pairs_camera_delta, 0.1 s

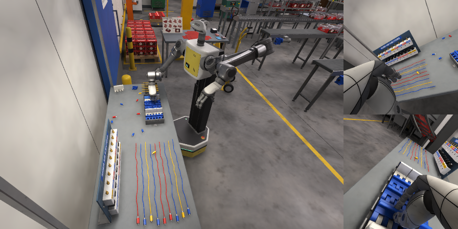R -162 -133 1593, 0 70 71, 9 71 -70, 0, tips 17 38 134, 23 57 134, 7 49 68, -11 41 63. L 216 -79 1083, -6 73 68, 86 -31 41, 104, tips 9 10 133, 25 -112 135, 6 -113 135, -11 -113 131. Base. Camera 1066, 5 -73 -68

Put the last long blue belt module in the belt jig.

R: position x=+0 y=+1 z=+1 rotation rx=+0.0 ry=-0.1 rz=+0.0 thumb thumb_x=+2 thumb_y=+13 thumb_z=-4 index index_x=-1 index_y=-14 index_z=-6 middle middle_x=+0 middle_y=+0 middle_z=+0 ring ring_x=+0 ring_y=+0 ring_z=+0 | L: position x=+0 y=+0 z=+0 | base forward=+0 left=+0 turn_left=+0.0
